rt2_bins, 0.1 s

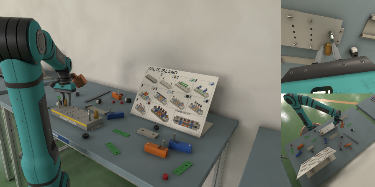R 425 235 48, 0 0 -100, -17 98 0, 23. Camera -385 -568 469, 88 37 -31, 40 -92 4

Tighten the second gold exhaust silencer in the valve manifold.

0 128 128 128 128 128 107 229
